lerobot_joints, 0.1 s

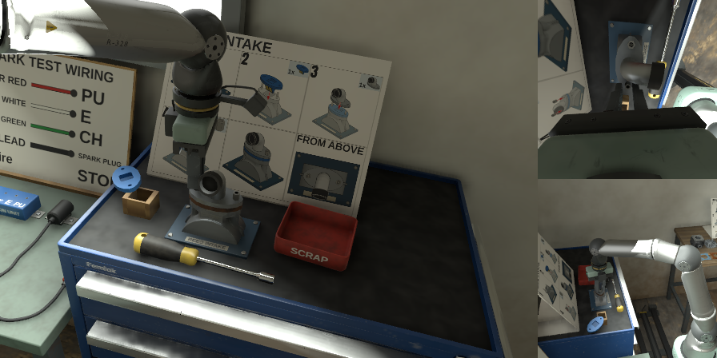R joints 15 14 -18 90 4 76 47, 462 -240 107, 0 0 -100, -99 -16 1, 17. Torso joints 431. Camera -94 -447 522, 81 13 -57, 23 -97 11
{"j1.pos": 14.8, "j2.pos": 14.5, "j3.pos": -18.1, "j4.pos": 90.2, "j5.pos": 4.3, "j6.pos": 76.2, "j7.pos": 47.3, "grip.pos": 15, "t1.pos": 431.0}

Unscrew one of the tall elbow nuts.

{"j1.pos": 12.1, "j2.pos": 14.7, "j3.pos": -21.8, "j4.pos": 91.0, "j5.pos": 5.7, "j6.pos": 75.2, "j7.pos": 73.0, "grip.pos": 15, "t1.pos": 431.0}
